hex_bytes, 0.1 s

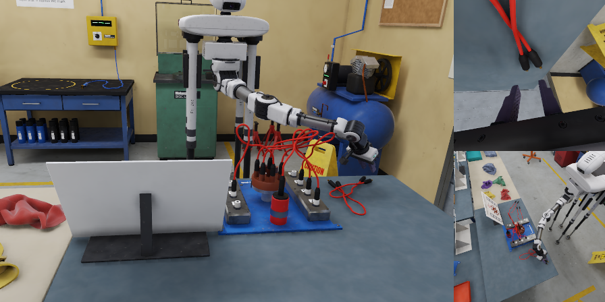R 592 532 1365, 51 77 38, -58 -1 81, 32. Base. Camera 605, 1 33 94, 100 -4 0

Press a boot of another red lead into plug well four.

8348008418067F2809B5F800800800
